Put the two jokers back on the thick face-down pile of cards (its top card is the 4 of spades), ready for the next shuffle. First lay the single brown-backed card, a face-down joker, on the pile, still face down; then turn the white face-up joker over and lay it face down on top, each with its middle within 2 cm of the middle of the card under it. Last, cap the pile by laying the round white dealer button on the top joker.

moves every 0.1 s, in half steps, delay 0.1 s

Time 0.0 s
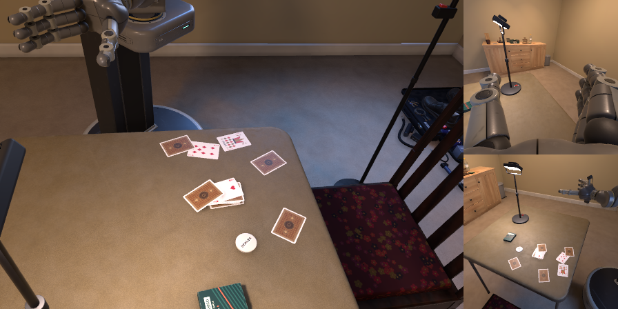C545 R425596416466507406406497534152t500408676i530590678m500590678r470590678e438521549

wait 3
Re502494492
hold
R500502500e503486483
Re505482479
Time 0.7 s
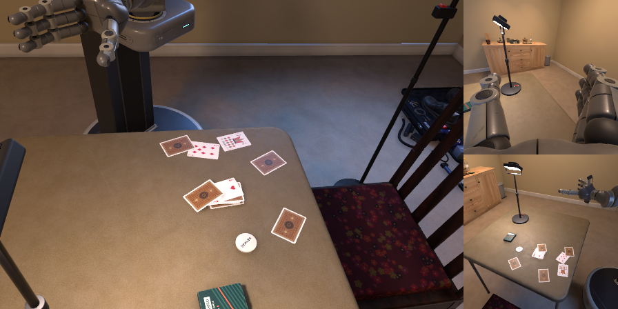C545 R425596416466507406406497534152t500408676i530590678m500590678r470590678e438520548

Re506480477
Re505480475
Re505478472
Re507476468
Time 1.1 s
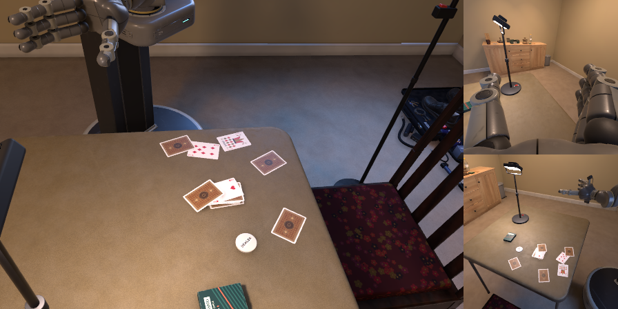C545 R425596416466507406406497534152t500408676i530590678m500590678r470590678e439516543

Re508474465
Re509474460
Re509474457
Re510474454
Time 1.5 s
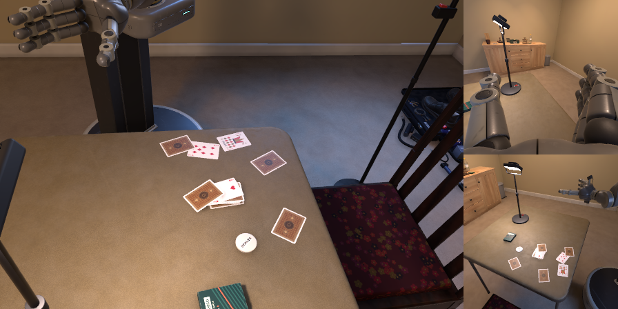C545 R425596416466507406406497534152t500408676i530590678m500590678r470590678e441510536

R500502500e510474452
Re510474452
Re510476452
Re510478452
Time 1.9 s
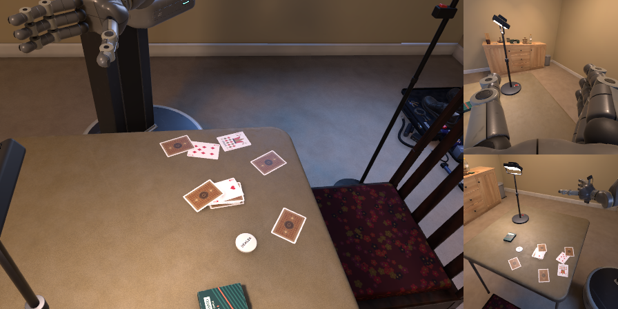C545 R425597416466507406406497534152t500408676i530590678m500590678r470590678e443504526

Re510480452
Re510482452
Re510482452
Re510484452
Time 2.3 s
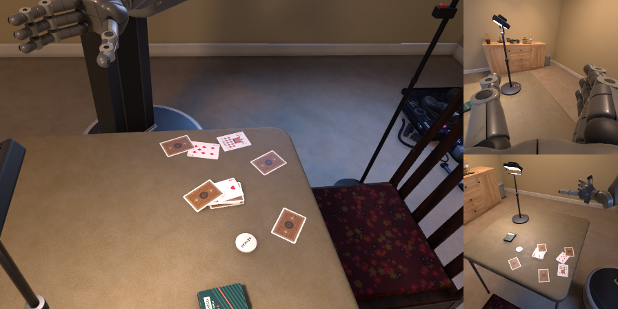C545 R425597416466507406406497534152t500408676i530590678m500590678r470590678e445499515

Re512486453
Re510488454
Re510488454
Re510490454
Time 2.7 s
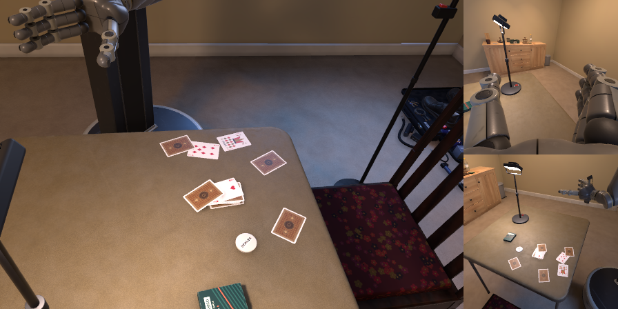C545 R425597416466507406406497534152t500408676i530590678m500590678r470590678e448496505

Re511492456
Re510492459
Re509494460
R500498500e510494462
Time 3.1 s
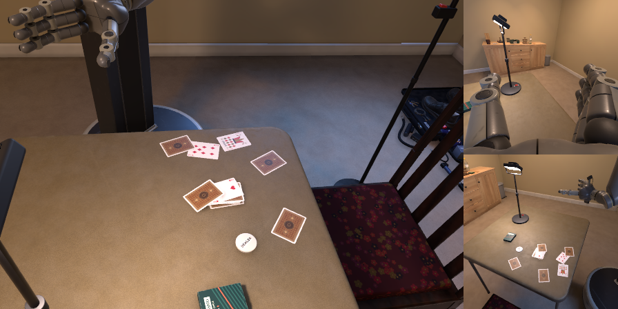C545 R425597416466507406406497534152t500408676i530590678m500590678r470590678e450494495

Re510496462
Re510498462
Re509498464
Re507500471
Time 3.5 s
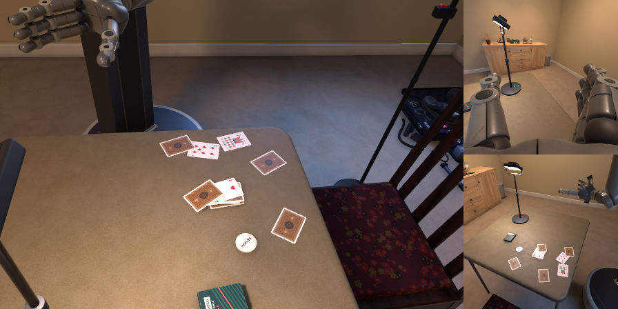C545 R425596416466507406406497534152t500408676i530590678m500590678r470590678e452493487

Re504500478
Re505500482
Re504498485
R500498500e504498488
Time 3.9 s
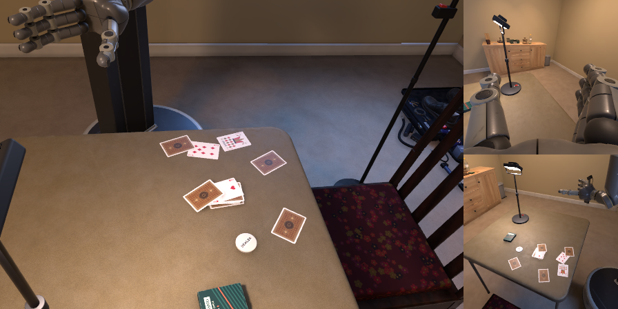C545 R425597416466507406406497534152t500408676i530590678m500590678r470590678e454493481

Re502498492
hold
hold
Re501498497
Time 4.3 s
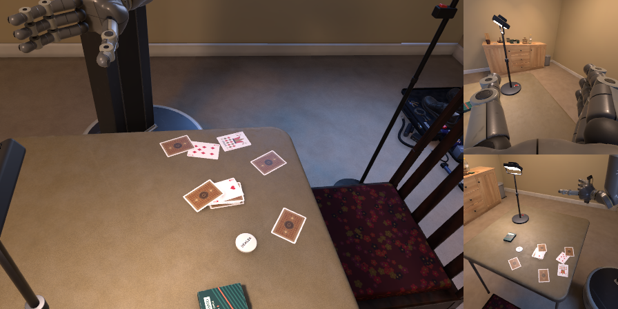C545 R425597416466507406406497534152t500408676i530590678m500590678r470590678e454493479

hold
hold
hold
hold
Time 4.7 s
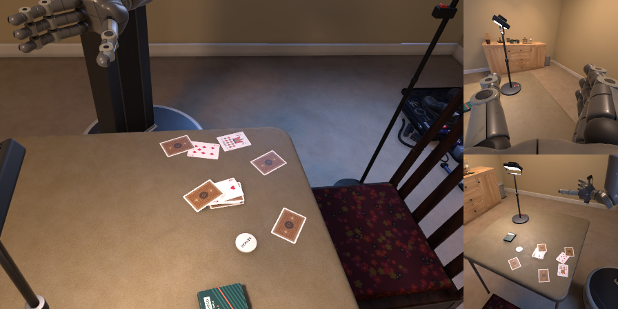C545 R425596416466507406406497534152t500408676i530590678m500590678r470590678e454493479

hold
R502508503506500505500
R506520508514500513500
R509534516524498520500
R512546521534498528500
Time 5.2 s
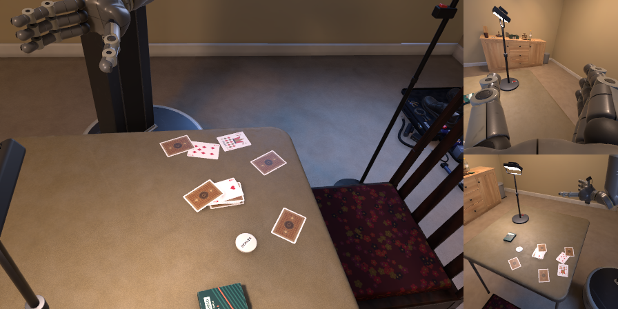C545 R426600417465511407406489534152t500408676i530590678m500590678r470590678e455493479

R514554524539498532500
R518558526542496532500
R518558526543492531500
R519556528543490531500e509496506
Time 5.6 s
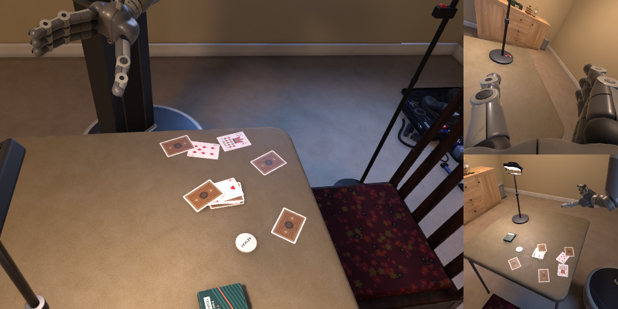C545 R429612422463529412412458523152t500408676i530590678m500590678r470590678e460494480

R521556527542488529500
R522556529544486528500
R522554529543482527500
R525552529542478522500
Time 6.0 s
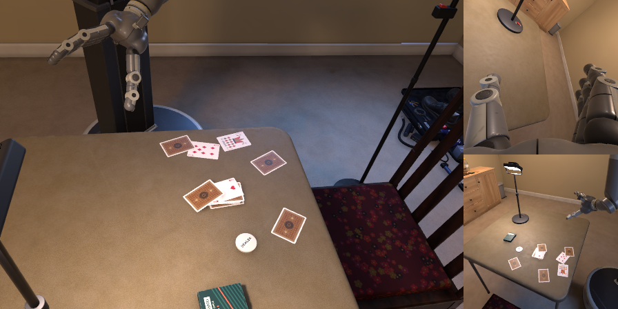C545 R434625429463547420424435497152t500408676i530590678m500590678r470590678e463494480

R526552528541476520500
R526550528541474520500
R528550530540472519500e500500500
R529548528537470516500e499502498
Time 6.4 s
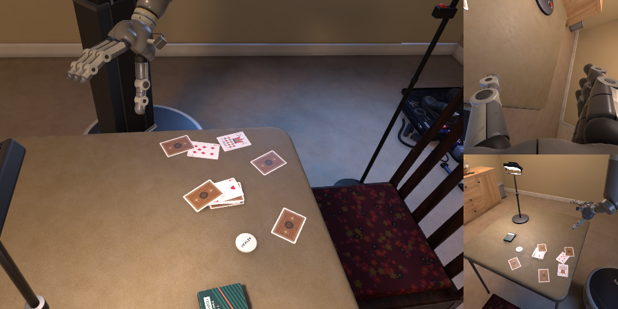C545 R440637435468564430440429463152t500408676i530590678m500590678r470590678e466494481

R529546528536468514500e499504498
R532546529533464513500
R534544528531462510500
R535544527530462508500
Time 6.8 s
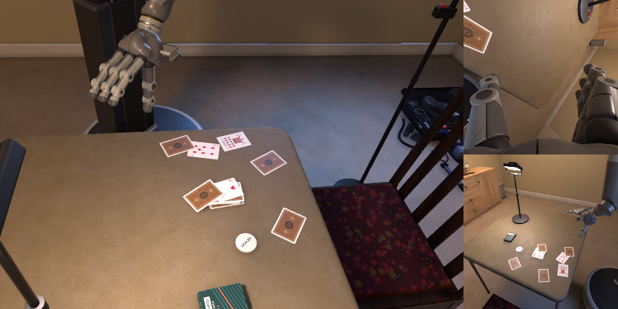C545 R447648442476577441462437432152t500408676i530590678m500590678r470590678e467496480

R535540527528460505500
R535538527524458503500
R537538526521456502500
R539536524520454501500
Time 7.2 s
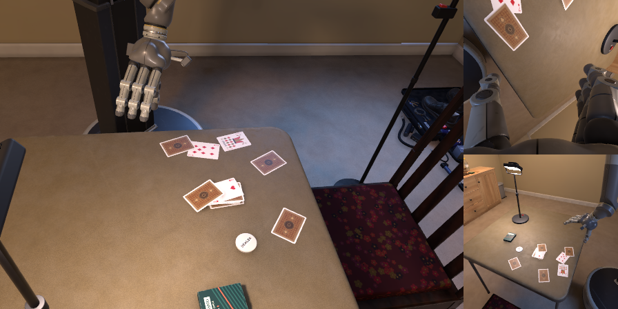C545 R455658448489587452490451414152t500408676i530590678m500590678r470590678e467498478

R539534522516454499500
R538532523513454498500
R539530522511452495500
R538530520507454493500e456528472
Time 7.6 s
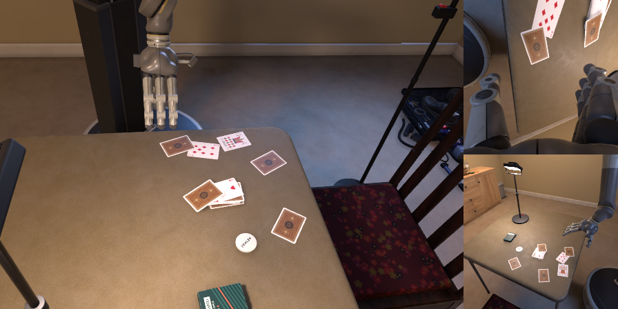C545 R464665453504592461523461411152t500408676i530590678m500590678r470590678e465503475

R530538518499460491500e459546465
R521548517492470488500e466568461
R510562518484482487500e464598452
R500568517478492486500
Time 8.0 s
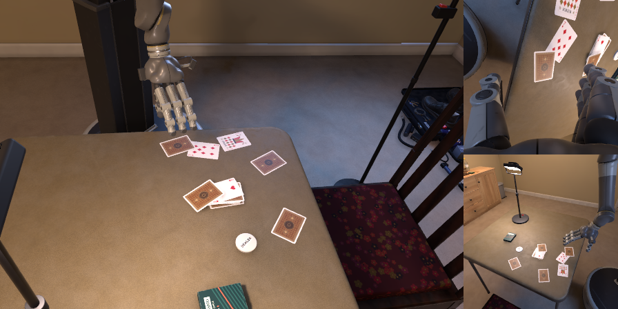C545 R471675457520590462544457421152t500408676i530590678m500590678r470590678e458512468

R495554513482498488500
R496536508487500492500
R498518504
R499506503498502497500
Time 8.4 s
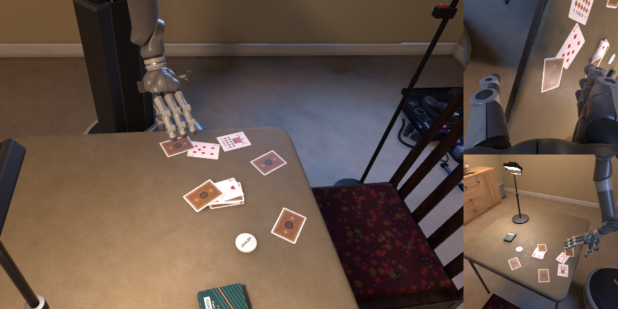C545 R470685460527584453542445428152t500407676i530590678m500590678r470590678e452533460

hold
hold
R501508497
R503520493
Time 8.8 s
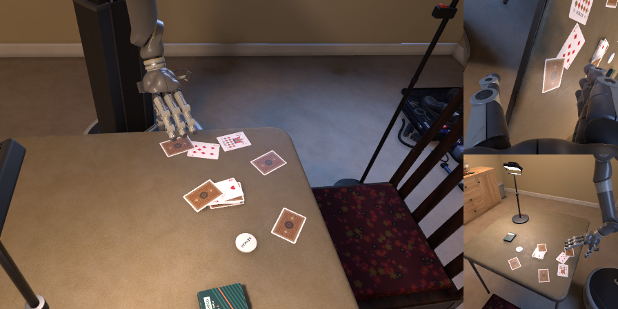C545 R470686460528583452541444428152t500407676i530590678m500590678r470590678e451535460

R508532490
R509540489500502500500
R508542490
R506538491
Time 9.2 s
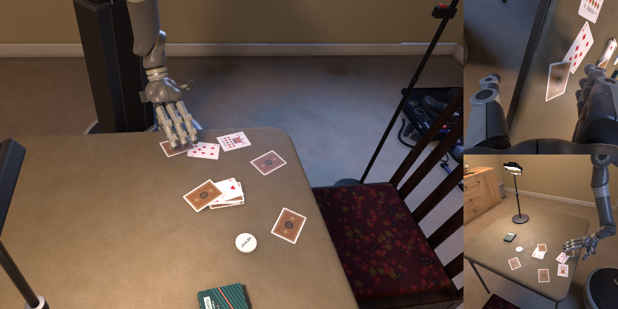C545 R472692458528583452541444428152t500407676i530590678m500590678r470590678e452541459

R504526495
R502518499
R502510499
R500506500
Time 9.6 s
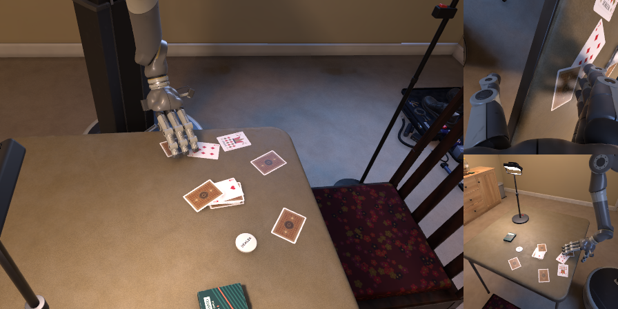C545 R472699457528583452540444427152t500407676i530590678m500590678r470590678e453547459

R500504500
hold
hold
R499502503
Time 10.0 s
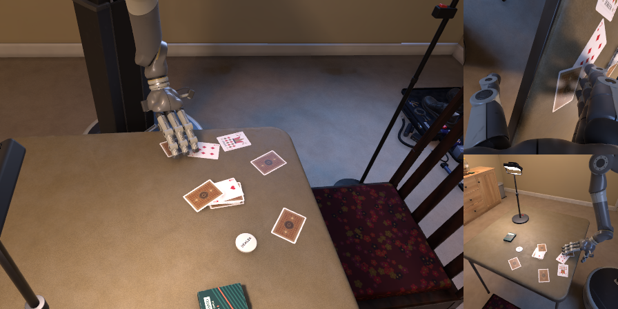C545 R472699457528583451540444428152t500407676i530592678m500591678r470591678e453548459

R499504503i500498501
R496506505m500498501r500498501
R495506511
R492506517501504502500i500497501
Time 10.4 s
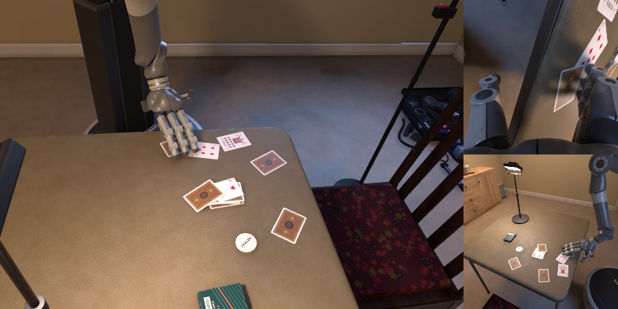C545 R472700457528582451540443428152t500407676i530593677m500593677r470593677e452549459

R491504526501506502500i500496502m500496502
R486504536503512501500i500495502m500495502r500495502
R486504546503516501500
R485504552502518503500i500494502m500494502
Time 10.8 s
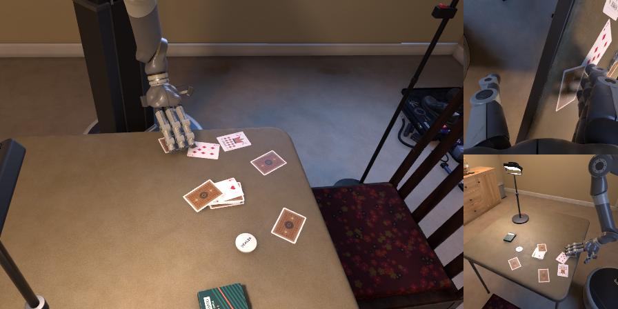C545 R470700462526582449536443426152t500407676i530593677m500593677r470593677e451552458

R486504553504516502500i500494502r500494502
R488504547503512501500m500494502
R489506537503508501500i500494502m500494502r500494502
R493506525
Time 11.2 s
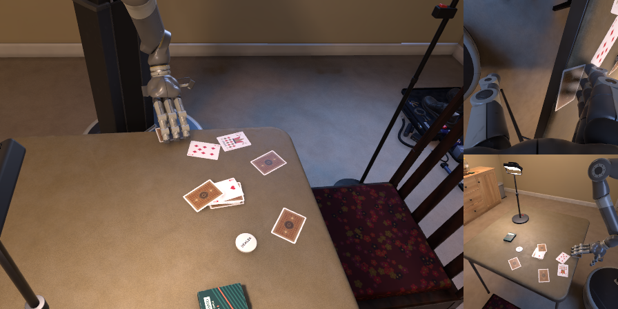C545 R467700473520582446528443423152t500407676i530592677m500592677r470592677e448558458

R495504518504502502500i500494502
R496504512504502502500
Ri500494503m500494503r500494503
Rr500493503
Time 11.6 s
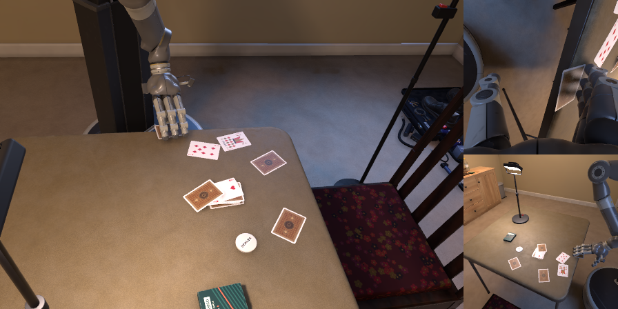C545 R467700475519582446527443422152t500407676i530591677m500592677r470592677e447560458

Ri500493503m500493503
hold
R498502501
R498498501
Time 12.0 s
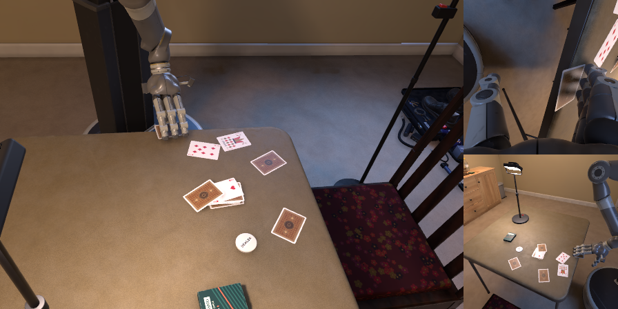C545 R467700475519582446526443423152t500407676i530591678m500591678r470591678e447561458

R500492500m500493502
R501486497503500501500t500504500i500497501m500497501r500497501
R502484496499500498500t500503501i500499500m500499500r500499500
R502486496494500499500t500506502
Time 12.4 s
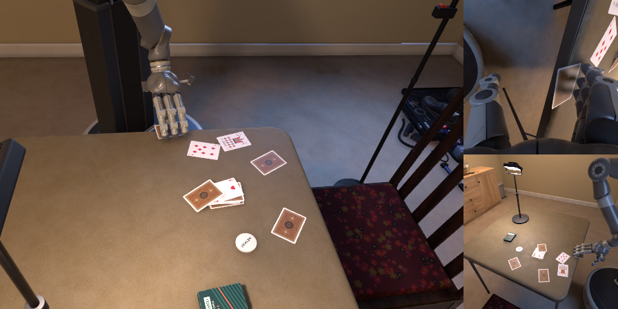C545 R467697474519582446527443422152t500410676i530586680m500586680r470586680e447558458

R500490500491500497500t500505502i500499500m500499500r500499500
R498492501488500496500t500506499i500496499m500496499r500496499
R498492501485500496500t500508499i500491499m500491499r500491499
R501494502485500496500t500507498i500491499m500491499r500491499
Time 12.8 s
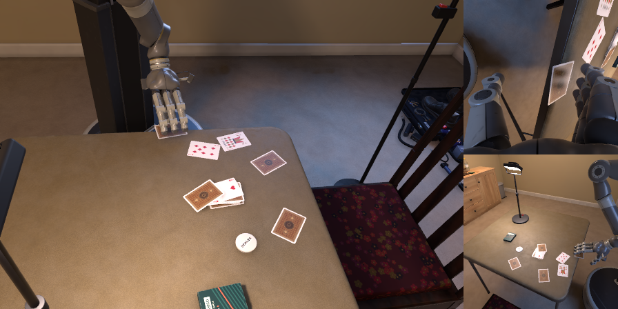C545 R467695474520578441525438426147t500415678i530585679m500585679r470585679e444560458

R501494502487500495500t500508499i500491499m500491499r500491499
R501494502487498495500t500507499i500490499m500490499r500490499
R498494501485498496500t500506500i500489500m500489500r500489500
R498494501485500496500t500506500i500489500m500488500r500489500
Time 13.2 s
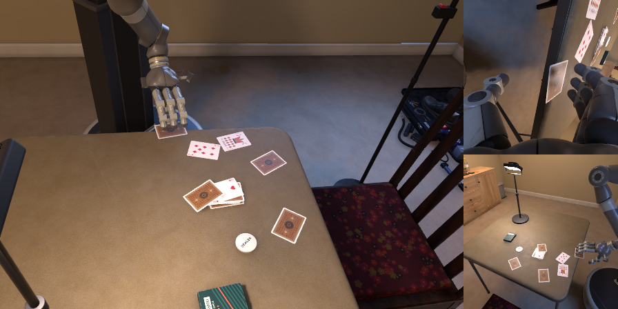C545 R467694474523571434523430433124t500424676i530572678m500572678r470572678e439568459

R499494503485500493500t500507500i500488500m500488500r500488500
R499494503485500493500t500508500i500488500m500488500r500489500
R498494501485500496500t500508499i500488500m500488500r500488500
R501492502485498496500t500509499i500488500m500488500r500488500
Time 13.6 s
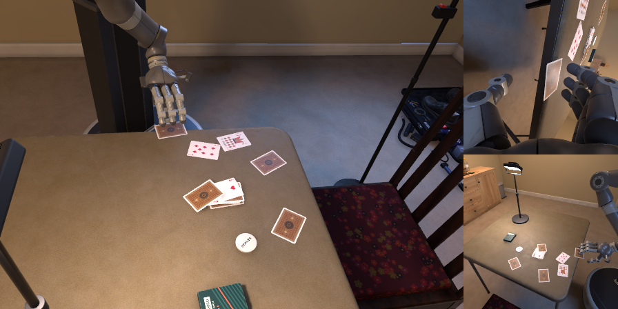C545 R467692475526563427520422441103t500431676i530558678m500557678r470558678e432575461

R501494502487498495500t500510500i500488500m500488500r500488500
R501494502487500495500t500510500i500488500m500488500r500488500
R500494500487500495500t500511500i500488500m500488500r500488500
R500494500488500496500t500510500i500488500m500488500r500488500
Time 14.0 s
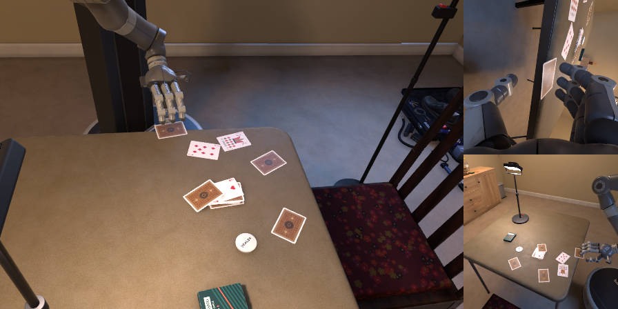C545 R467690475529553420518415450075t500443676i530542678m500541678r470542678e426583464

R500496500491500497500t500512500i500488500m500488500r500488500
R502498496493500497500t500512500i500488500m500488500r500488500
R503500493t500512500i500488500m500488500r500488500
R503500493t500512500i500489500m500489500r500488500
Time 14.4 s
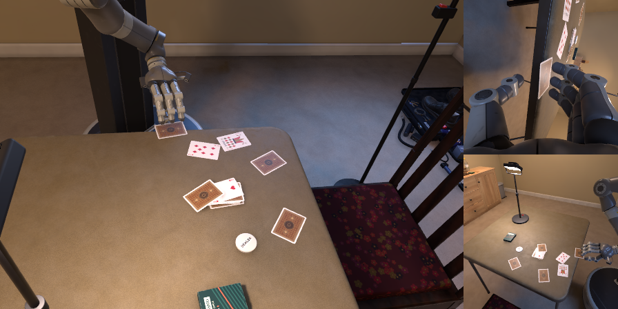C545 R467689474530547417516412456048t500456676i530527678m500527678r470528678e422587466

R501500494t500512500i500494500m500494500r500494500
R501500497t500512500i500496500m500496500r500495500
Rt500513500i500498500
Rt500512500
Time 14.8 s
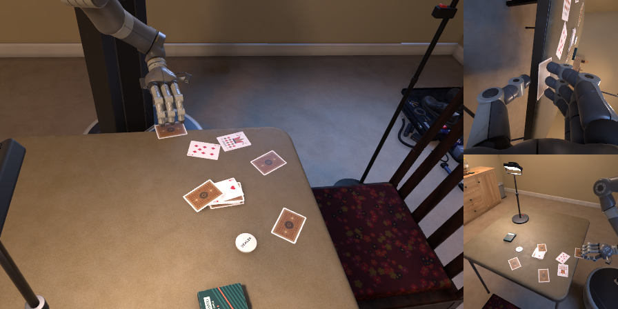C545 R468689473530547417516412456026t500469676i530519678m500519678r470519678e422586465

Rt500504499i500496499m500497499r500497499
Rt500503500i500499500m500499500r500500499
Rt500504499i500498499m500498499r500499499
R502500499t500501500i500501500m500501500r500501500
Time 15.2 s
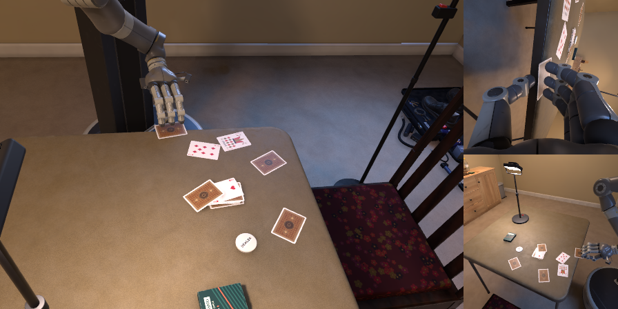C545 R468689473530547417516412456016t500477676i530517678m500517678r470516678e422586465

R505500497t500501500i500499500m500499500
Rt500502499i500499500m500499500r500499500
R501500497t500504500i500496500m500496500r500496500
Ri500496500m500496500
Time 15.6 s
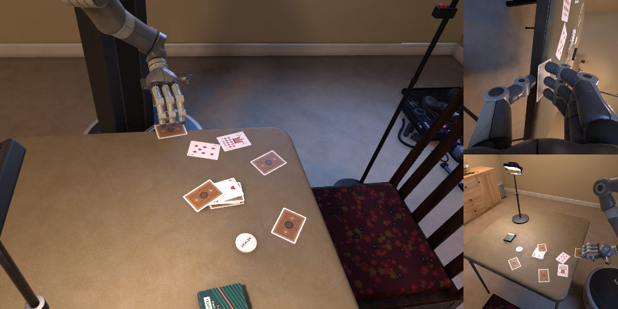C545 R468689472530547417516412456013t500479675i530516678m500516678r470516678e423586465

Rt500504500i500496500m500496500r500496500
Rt500504500i500496500m500496500r500496500
Rt500504500i500496500m500496500r500496500
Rt500504500i500496500m500496500r500496500
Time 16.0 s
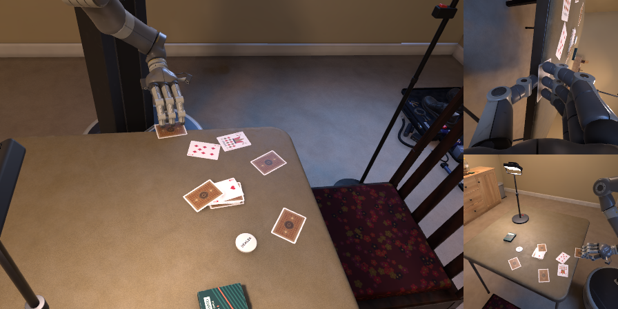C545 R468689472530547417516412456004t500484675i530511678m500511678r470511678e423586465

Rt500504500i500496500m500496500r500496500
Rt500499500i500501500m500499500r500501500
Rt500501499i500500499m500499499r500500499
R500498500
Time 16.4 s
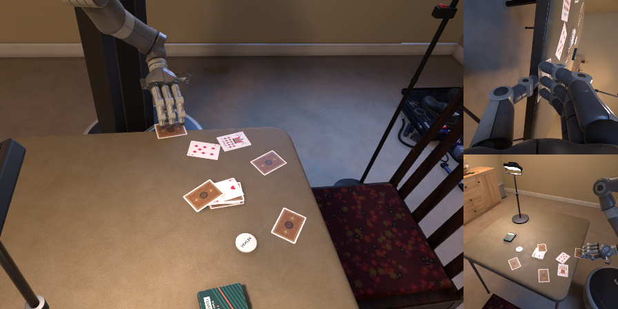C545 R468689472530547417516412456000t500486676i530508678m500509679r470509678e423586465

Rt500503499i500498500m500498499r500498500
R500494500
R502486499
R504472495
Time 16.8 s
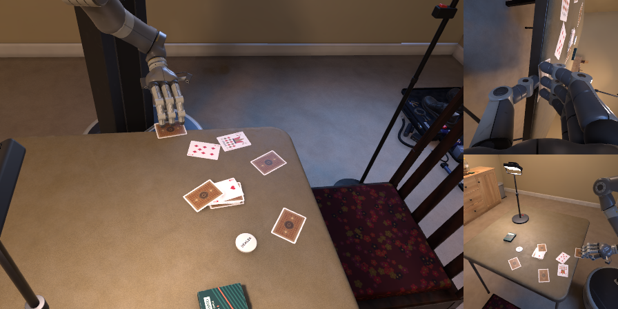C545 R468688472530547417516412456000t500486675i530507678m500509678r470509678e423585465

R506458488501498502500
R518452473507496503500
R534452455512494504500
R549460444517492508500e568372472
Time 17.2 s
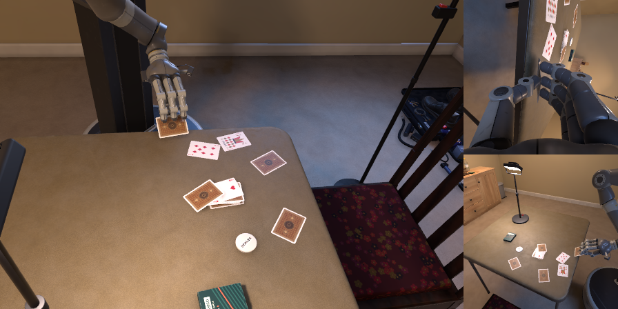C545 R470680469531549419517413454000t500487675i530507678m500509678r470508678e425575461

R556466440518490509500e568364482
R556470437521490510500e577360498
R559470435521490510500
R562470435521488510500
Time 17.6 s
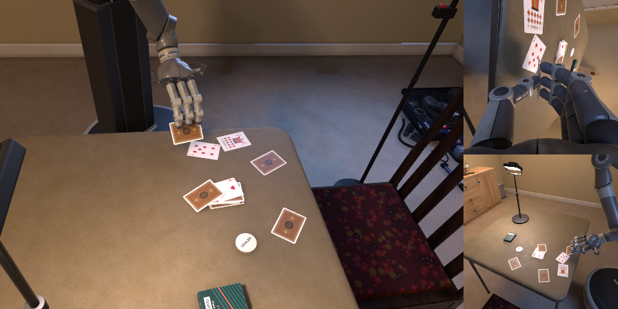C545 R482673456533561428526421444000t500487675i530507678m500509678r470508678e440546458

R564474431522488511500
R570478422521486510500
R576486416517486508500
R576494416513486508500m500498500e536464521
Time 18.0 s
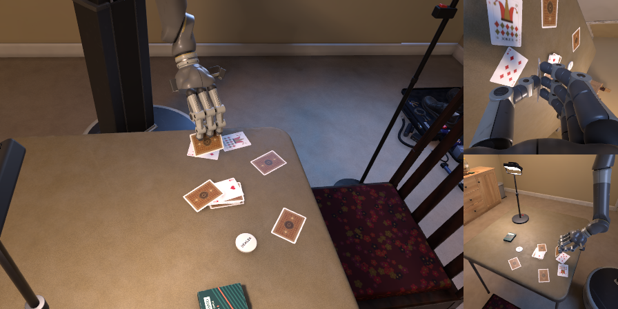C545 R499667439534574443539433436000t500487675i530507678m500509678r470508678e456521464

R577496418510486508500
R579498417508486504500
R576502416506484501500m500498499
R574504417502484499500
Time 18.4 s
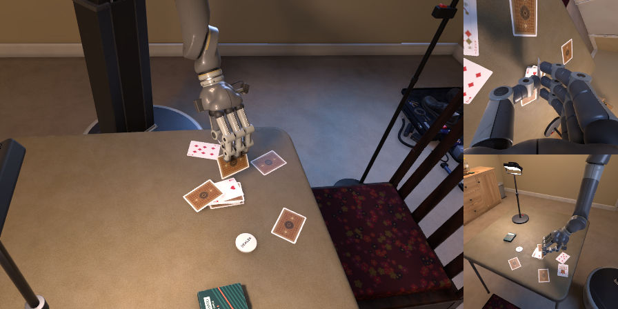C545 R517667420537579451548439437000t500487675i530507678m500508678r470508678e464517468

R574506417495486493500
R578510419492486491500
R572512421489486491500
R569512424488486489500
